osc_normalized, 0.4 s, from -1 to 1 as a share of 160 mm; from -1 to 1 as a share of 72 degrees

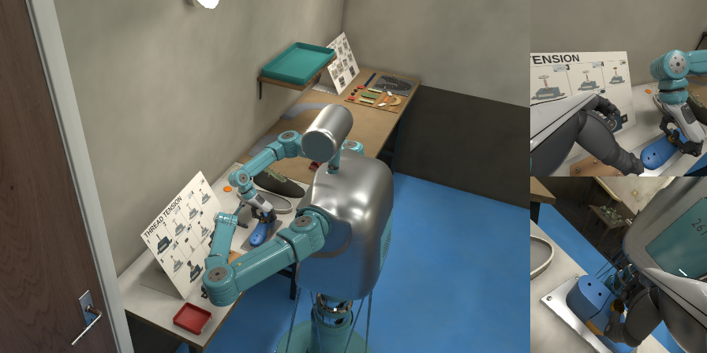R 360 -90 74, 0 0 -100, -100 1 0, 10, tips 17 28 106, 18 64 107, 6 43 71. L 404 81 187, -24 -67 -70, -97 18 16, 85, tips 15 3 125, 21 -96 125, 4 -96 126. Base. Camera -251 1302 1405, 32 -74 -59, -91 -41 2

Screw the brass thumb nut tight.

[0.008, -0.001, -0.002, -0.003, -0.002, -0.591, 1.00, 0.005, 0.010, 0.000, -0.001, -0.012, 0.000, 0.000, 0.000, -0.018, 0.000, 0.000, 0.000, 0.000, 0.000, 0.000, -0.77, 0.000, 0.000, 0.000, 0.000, 0.000, 0.000, 0.000, 0.000, 0.000, 0.000, 0.000, 0.000]
